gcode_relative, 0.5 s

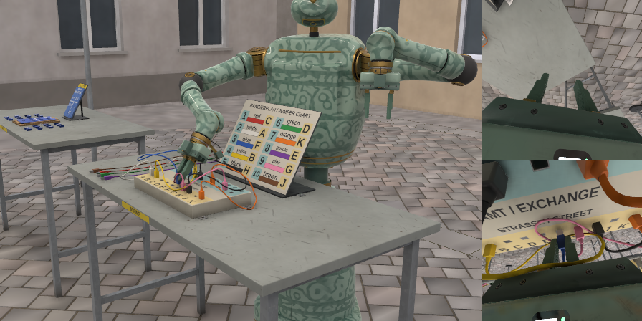R 618 -180 926, 60 -16 -79, 28 96 2, 14. L 371 379 1145, 16 5 -99, -35 94 -1, 50. Base. Camera 1866 924 1395, -80 -55 -24, -57 82 -1

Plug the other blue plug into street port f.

T1 G91 G1 X4.5 Y11.9 Z7.8 A0.0 B0.0 C0.0 S0.2
